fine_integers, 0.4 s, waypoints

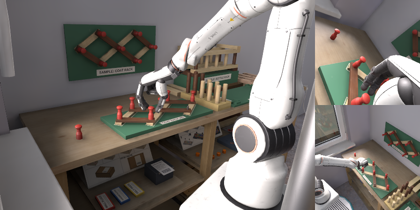R 539 -121 98, 13 -11 -99, 95 29 9, 36, tips 22 38 176, 34 95 178, 9 95 177, -14 58 88, -31 56 80. Base. Camera -72 601 444, 59 -74 -34, -77 -63 3
53898,-12055,9769,17747,23819,-143,3584,2162,3773,17633,3412,9493,17764,902,9481,17740,-1419,5753,8784,-3080,5619,7974,0,0,0

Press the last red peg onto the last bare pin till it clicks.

56634,-5931,12769,17816,23916,-129,3490,2167,3898,17637,3416,9418,17824,900,9504,17728,-1415,5742,9199,-3072,5632,8194,-7,-9,-8
